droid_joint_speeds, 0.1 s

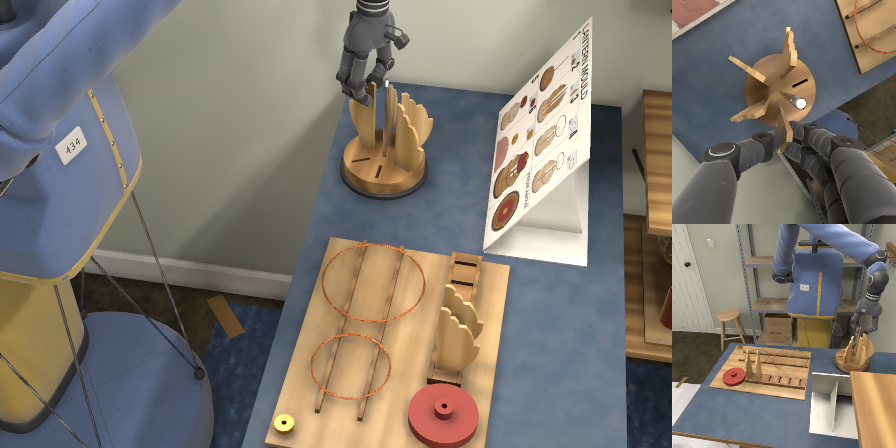R joints 138 -15 -117 93 -50 47 -41, 592 311 173, -3 -9 -100, -48 -87 9, 0, tips 0 -11 176, 15 11 177, -15 11 178. Torso joints 528. Base. Camera 962 -1165 1353, -20 67 -71, 96 27 -1

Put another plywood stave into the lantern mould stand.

[-0.03, 0.00, -0.01, 0.01, 0.01, -0.03, 0.01, 1.00, 0.000, 0.000, 0.000, 0.000, 0.000, 0.000, 0.000, 0.000, 0.000, 0.000, 0.000, 0.000, 0.00]
